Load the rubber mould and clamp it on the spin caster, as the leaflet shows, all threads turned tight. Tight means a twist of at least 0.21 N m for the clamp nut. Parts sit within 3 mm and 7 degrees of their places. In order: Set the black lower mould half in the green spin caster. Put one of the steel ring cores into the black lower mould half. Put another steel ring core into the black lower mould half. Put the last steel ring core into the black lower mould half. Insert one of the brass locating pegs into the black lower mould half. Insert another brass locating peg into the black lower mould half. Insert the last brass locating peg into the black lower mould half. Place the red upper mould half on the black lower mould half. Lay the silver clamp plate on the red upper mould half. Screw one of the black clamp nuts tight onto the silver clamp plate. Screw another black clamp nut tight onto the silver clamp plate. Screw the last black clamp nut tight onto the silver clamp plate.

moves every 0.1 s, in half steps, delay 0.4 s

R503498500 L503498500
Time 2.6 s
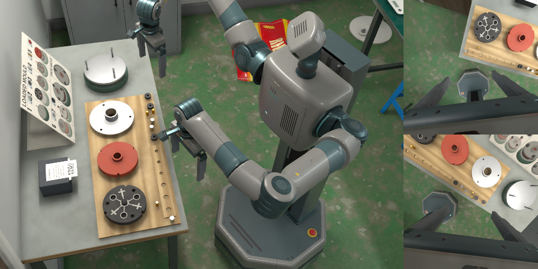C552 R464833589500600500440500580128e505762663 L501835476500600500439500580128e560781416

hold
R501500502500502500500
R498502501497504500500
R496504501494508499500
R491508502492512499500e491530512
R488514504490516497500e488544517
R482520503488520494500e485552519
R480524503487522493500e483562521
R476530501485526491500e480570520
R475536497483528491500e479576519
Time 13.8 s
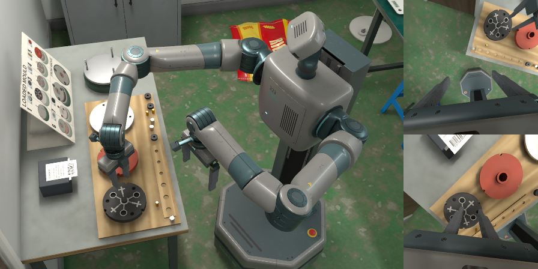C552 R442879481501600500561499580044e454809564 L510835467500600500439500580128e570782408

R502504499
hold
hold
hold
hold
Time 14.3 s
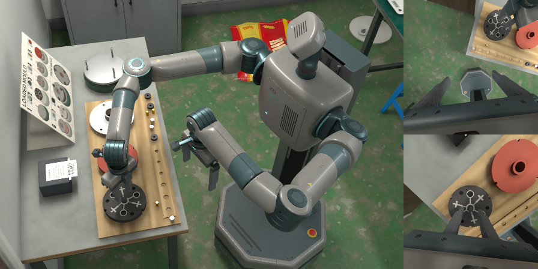C552 R443885475500600500560500580044e455812559 L510835467500600500440500580128e570782408

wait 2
R503508500
R503520500
R503532500
R503538500
R503536500
R503532500
R503522500
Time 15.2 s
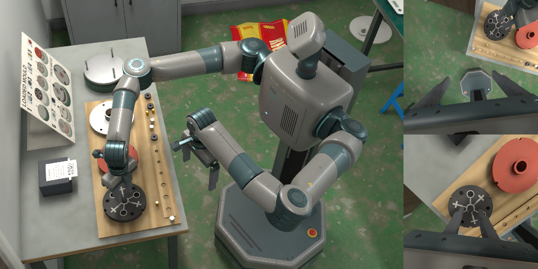C552 R443888475500600500559500580044e455813559 L511835467500600500439500580128e570782408

R503512500
hold
hold
R503498500500500500460
R503498500500500500460
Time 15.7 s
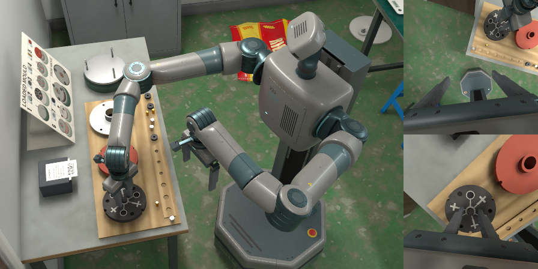C552 R443894475500600500559500580044e455817559 L510835467500600500439500580128e570782408

R503500500500500500474
hold
hold
hold
hold
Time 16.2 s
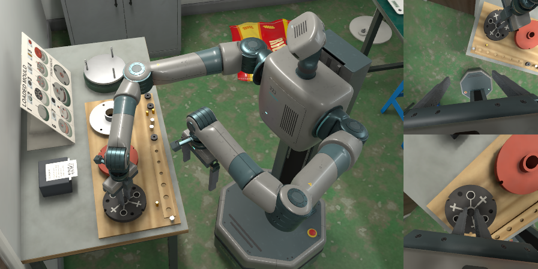C552 R443894474500600500559500580021e455817558 L511835467500600500439500580128e570782408

hold
R501474502 L506498498
R501448507 L509498495
R497412522500502500500 L516498488
R491390545500506500500 L522496483
R486398579500508500500 L530496477
R479418607500508500500 L536498472
R472446630500508500500e486472617 L542498465
R471464639500510500500e492482630 L545500460
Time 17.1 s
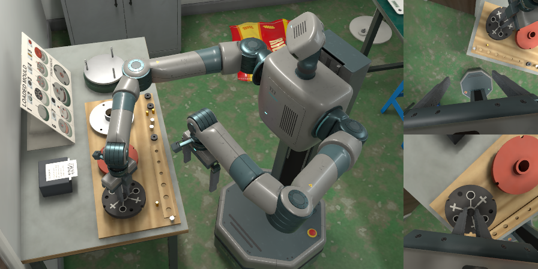C552 R443885477500600500560500580021e455812562 L512835465500600500439500580128e571782406

R470472644500510500500e497488631 L550498454
R470476644500510500500e503496629 L556498449
R470476644502510499500e511496628 L560498446
R470478644502510499500e516498622 L563498444
R470478644502510499500e522496620 L563498441
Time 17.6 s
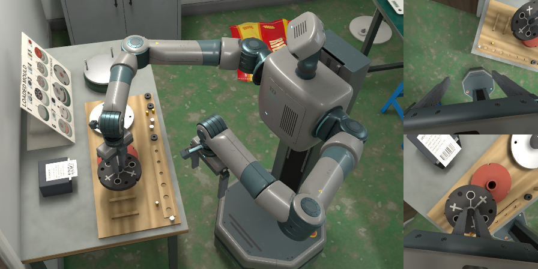C552 R436873504499600500565501576021e452806586 L520835457500600500440500580128e580783400

R472478643500510500500e526498616 L565500440
R472478643500510500500e531500612 L566498439
R473478645500510500500e536500609 L568500440
R470476644502510499500 L568498440
R472476643500510500500 L566498441
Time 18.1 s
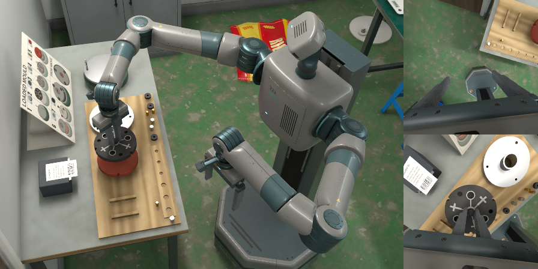C552 R430870530500600500570500571021e455805612 L531835447500600500440500580128e594785393

R472478643500510500500 L563498441
R472478643501508502500 L561500445e575512483
R470480644501508502500 L558500448
R470480644503510500500 L553498451
R470484644502510499500 L549498455
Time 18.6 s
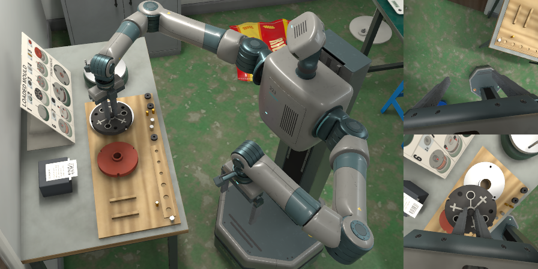C552 R424867559500600499575500567021e464806634 L544835435500600500440500580128e611789387

R470484644500510500500 L545498460
R470486644500510500500 L539500465
R470488644501510502500 L534500472
R472490643501510502500 L524500479
R472492643501510502500 L517500487
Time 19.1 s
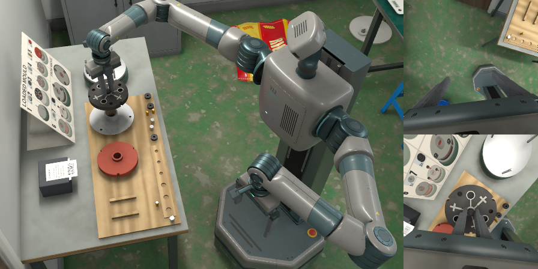C552 R417864587501600500579500562021e474807650 L553835426500600500440500580128e625791385

R472494643501510502500 L511500491
R470494644501510502500
R472496640
R473500632501506502500
R479514604
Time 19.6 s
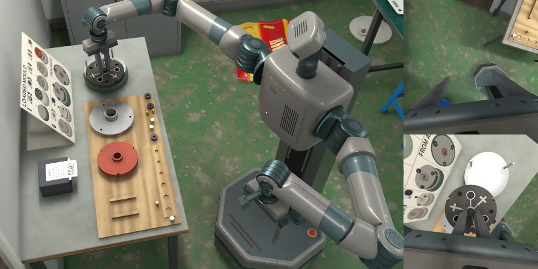C552 R410863619500600499583500556021e482809660 L558835422500600500440500580128e630793384

R487522571
R494520535
hold
hold
L504498499
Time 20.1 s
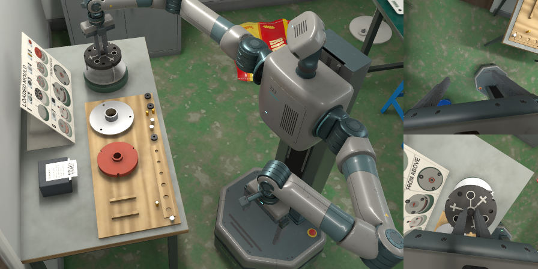C552 R405866640500600499585501553021e486810664 L558835421500600500440500580128e631793384

hold
R503494500
hold
hold
R503492498 L507498499
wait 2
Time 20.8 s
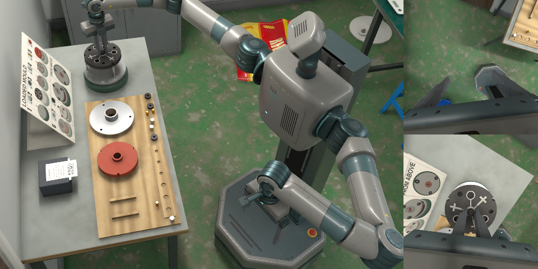C552 R404868642500600500585500553021e487810665 L558835421500600500439500580128e630793384

hold
hold
hold
hold
hold
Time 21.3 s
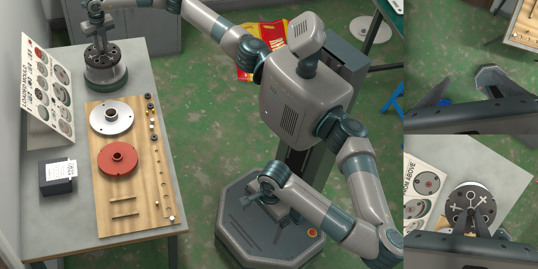C552 R404867642500600500585500553021e487810664 L558835421500600500439500580128e631793384

hold
R504496499500502500500
R504500499
R504504499
R504508499
R504508499
R504510499
R503508500
R503510500
R503508500
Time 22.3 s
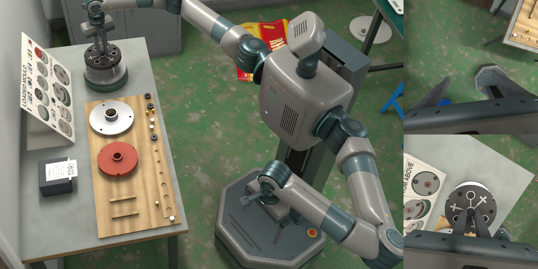C552 R405870642500600500585500552021e487811665 L558835421500600500439500580128e631793384

R504508499
R503508498
R503508498
R502510499
R503510500
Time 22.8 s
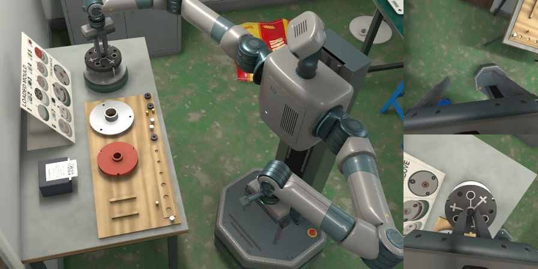C552 R405873642500600500585500552021e487811665 L558835421500600500439500580128e631793384

R503510500
R504508499
R504508499
R504508499
R503510500
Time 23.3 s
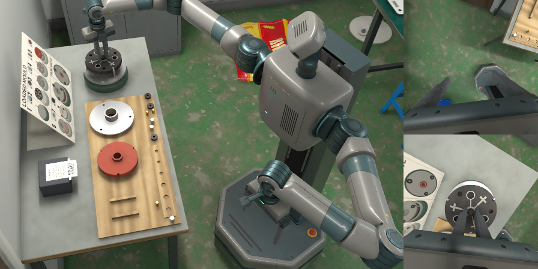C552 R404876642500600500585500552021e487811665 L558835421500600500439500580128e631793384

R503510500
R503510500
R503508498
R504508499
R504508499
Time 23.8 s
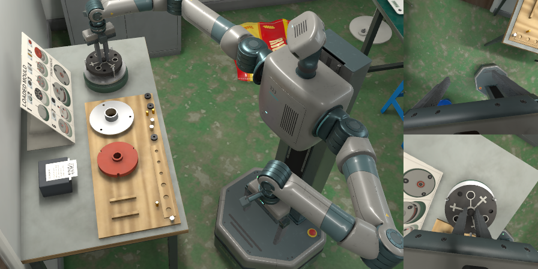C552 R405879642500600500585500552021e487812665 L558835421500600500439500580128e631793384

R503508500
R502508499
R502508499
R504510499
R504508499
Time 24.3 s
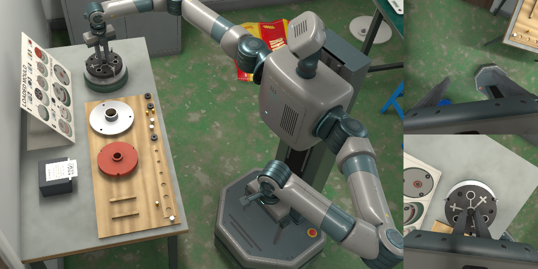C552 R405882642500600500585500552021e487812665 L558835421500600500439500580128e631793384

hold
hold
R503496500
hold
R503496500500500500500
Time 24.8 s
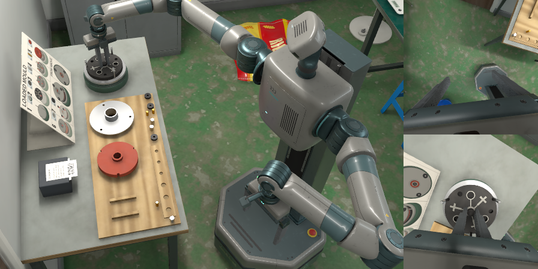C552 R405885642500600500585500552021e487812665 L559835421500600500439500580128e631793384

R503498500500500500517
hold
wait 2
R502494499
R502474499
R503448498
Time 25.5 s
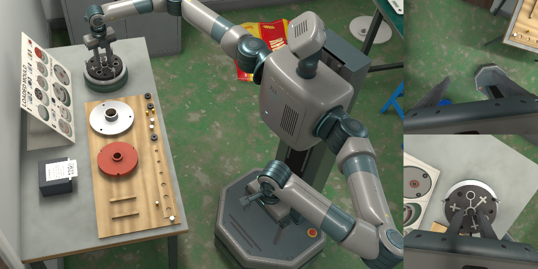C552 R405885642500600500585500552038e487812665 L559835421500600500439500580128e631793384

R509418493
R519404483
R540418457500498500500
R561442432500498500495
R582470409
R592486396
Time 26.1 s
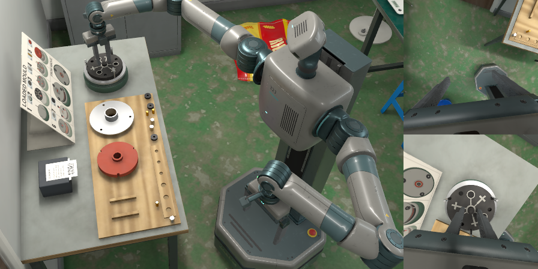C552 R405877641500600500585500552038e487811665 L558835421500600500439500580128e631793384

R598494391499498498500
R598500389
R601504389499498498500
R600510387499498498500
R600514387
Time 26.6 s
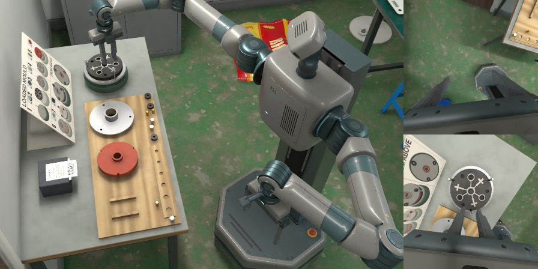C552 R418868627499600500585501553033e492811669 L559835421500600500439500580128e631793384

R600522387499498498500
R598530389498498497500
R598536391498496497500
R596544393
R592554396
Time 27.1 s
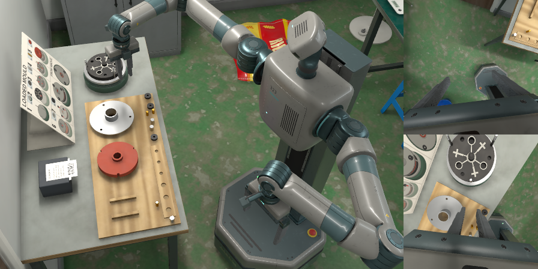C552 R436869605499600501584501554033e492811669 L559835421500600500439500580128e631793384

R583570408e452510454
R570582423499498498500e453512455
R551580448
R530568470
R516544488 L503498500
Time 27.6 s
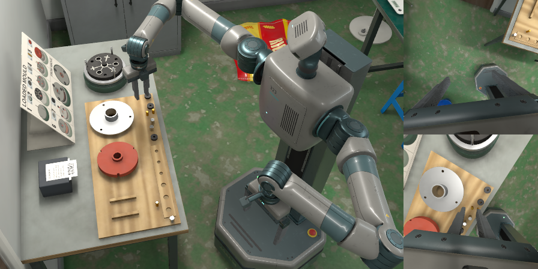C552 R455878584499600500583500556033e484812662 L559835421500600500439500580128e631793384

hold
R504508499
hold
hold
hold
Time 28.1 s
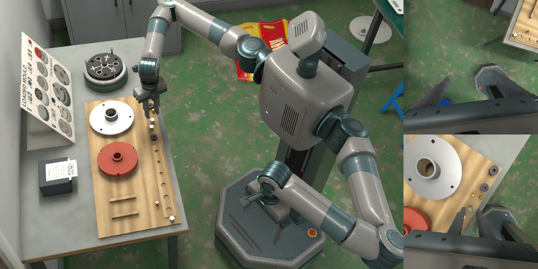C552 R462891575500600500583500556033e480814658 L559835421500600500440500580128e631792384

R500510497
R500524497
R500536497
R502538499
R502530499
R502518499
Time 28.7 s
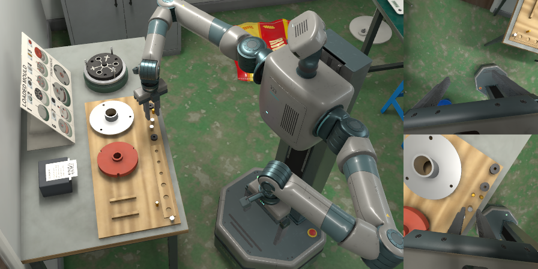C552 R462893575500600500583500556033e480815657 L559835421500600500439500580128e631792384

hold
R501502502
hold
R501498502500500500467
hold
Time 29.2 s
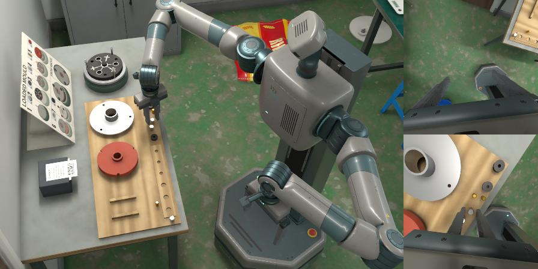C552 R462899574500600500583500556033e479816656 L559835421500600500439500580128e631792384

hold
R502498499
hold
hold
R503474500
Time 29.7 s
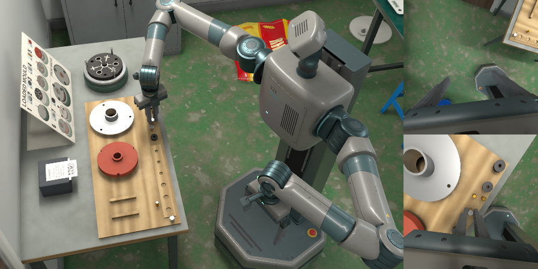C552 R462900575500600500583500556016e479816656 L559835421500600500439500580128e631792384

R501446502
R493410508500498500500
R485386517500496500500
R463380537500494500500
R443390557500492500500
R422412576500490500500
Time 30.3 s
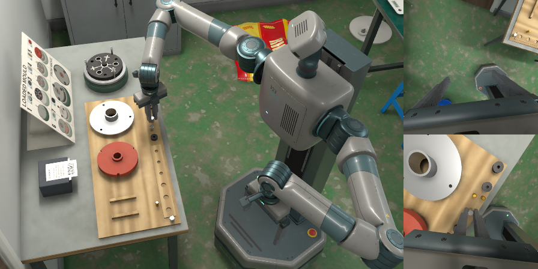C552 R462893575500600500582500557016e480815657 L559835421500600500439500580128e631792384

R410432587500490500500
R401446591501490502500
R398454597501492502500
R395462596501492502500
R395468599501492502500
